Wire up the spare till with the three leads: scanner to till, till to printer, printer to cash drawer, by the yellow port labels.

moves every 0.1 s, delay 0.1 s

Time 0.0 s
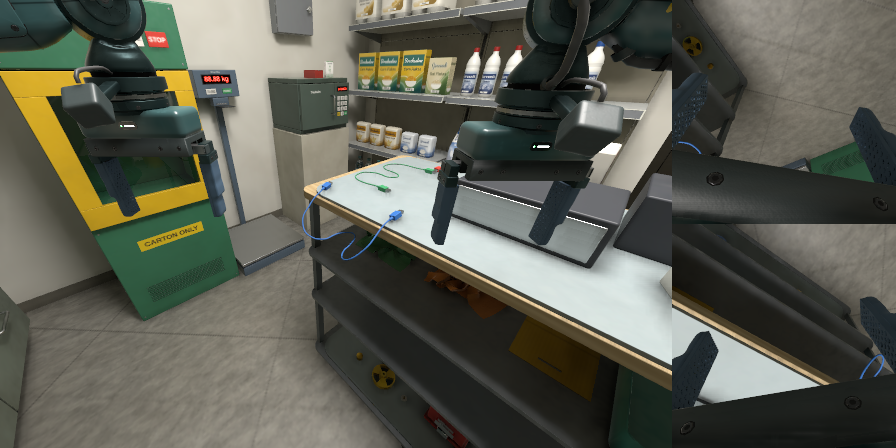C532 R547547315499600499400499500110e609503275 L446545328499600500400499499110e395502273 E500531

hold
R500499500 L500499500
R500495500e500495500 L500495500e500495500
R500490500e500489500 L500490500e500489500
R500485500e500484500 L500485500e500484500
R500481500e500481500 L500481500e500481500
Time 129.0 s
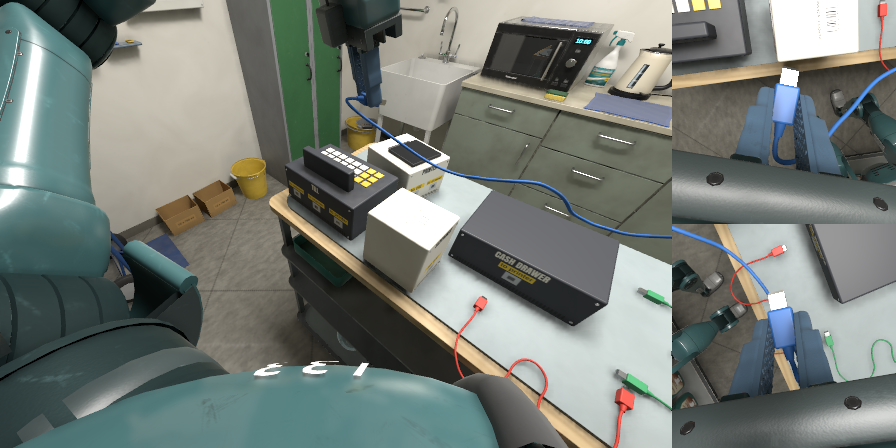C546 R598538303484597521581501559017e624510222 L514538351523597511544500410017e431509329 E530545

B502505498
hold
hold
hold
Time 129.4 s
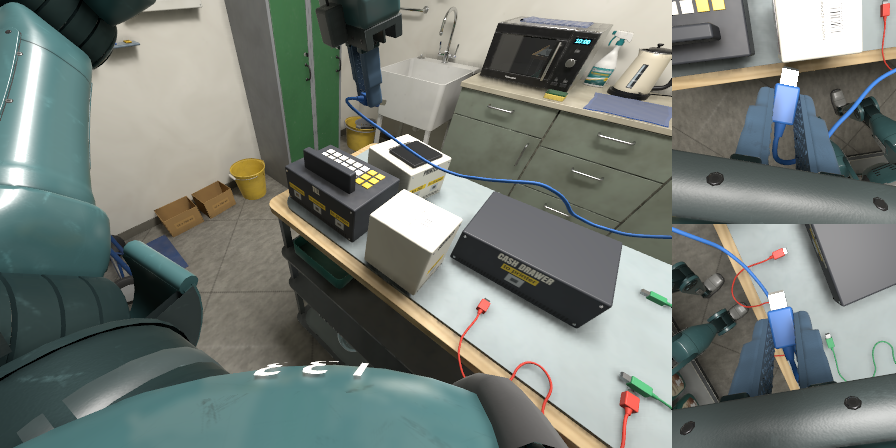C546 R598538303484597521581501559017e624510223 L514538351523597511544500410017e431509329 E530545

hold
hold
hold
hold
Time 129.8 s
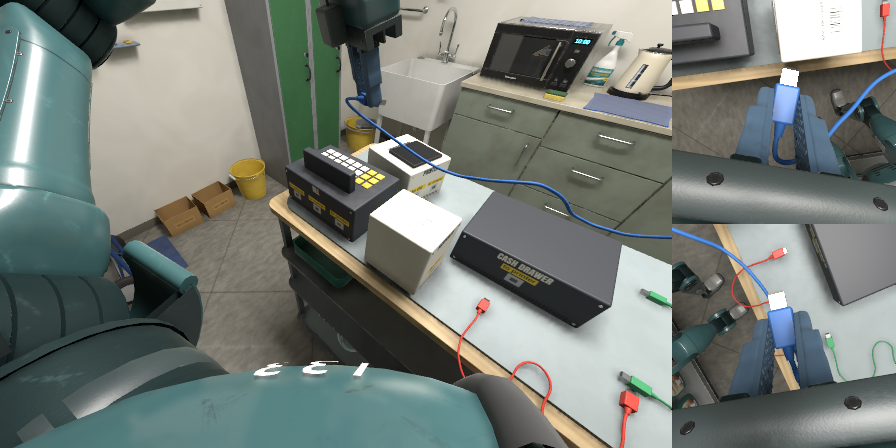C546 R598538303484597521581501559017e624510223 L514538351523597511544500410017e431509329 E530545

hold
R500495500 L500495500
R498491501 L498491501
R493492504501499500500 L495494504501499499500
R488498507501498500500 L490504507501497498500
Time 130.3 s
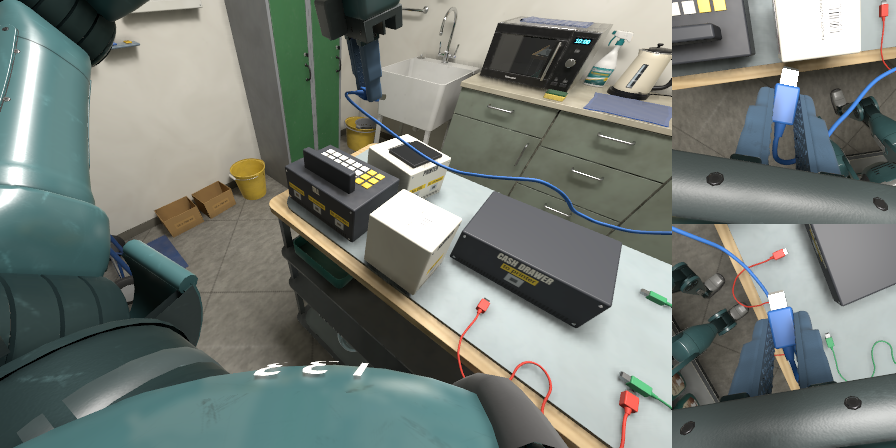C546 R597535303484596521581500559017e623509224 L513536351524596512545500410017e430509329 E530545

R480512512502497501500 L484521512501495497500
R473525516502496502500 L480536516502494496500
R470534518502496502500 L479544518502494496500
R469538519503496502500 L478547518502494496500
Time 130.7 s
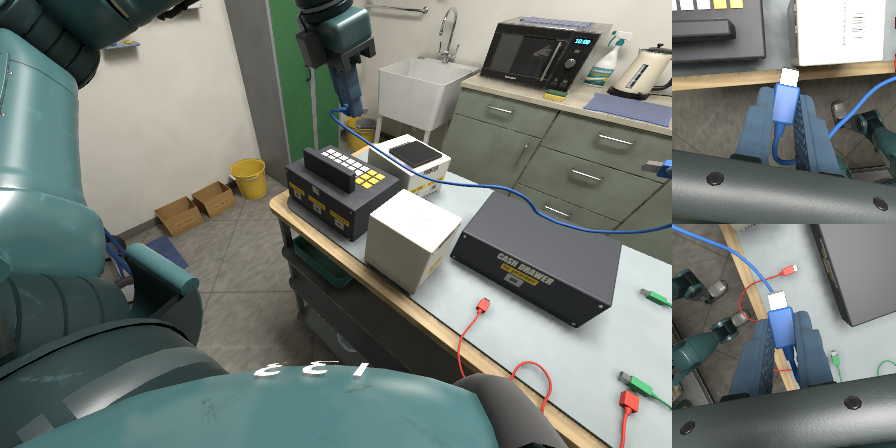C546 R587544309481596523577500563017e622511229 L505549357527595517552500414017e420518328 E530545

R469538519503496502500 L477547517502494496500
R469538519503495502500e497511519 L477547517503494496500
R470539519503495502500e496511520 L477547518503494496500
R472539517503496503500e496513519 L478547518503494496500
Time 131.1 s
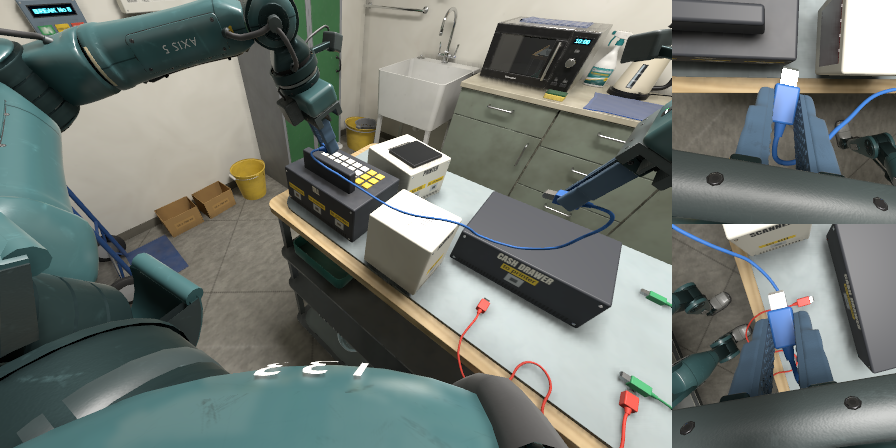C546 R572563318476594525572500569017e621516237 L494572366532592524560500420017e409529324 E530545

R478538513502497502500 L478547517503493496500
R484534509501498501500 L478546517503493496500
R491527505 L477547518503494496500
R496517502 L477547518504494496500
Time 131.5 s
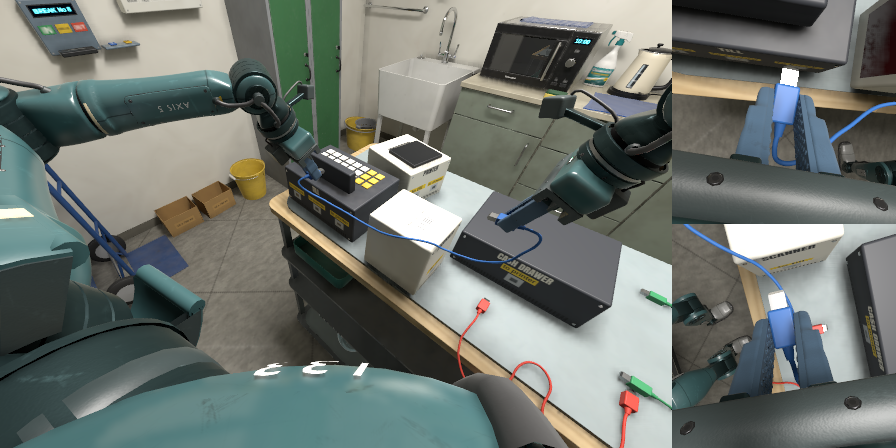C546 R566576321474593526571500571017e620522243 L484592373534589530567500426017e401537318 E530545

R500508501 L481545516503494497500
L485543514502495497500e497507496
L492538511502497498500e502504501
L498532509e506504506
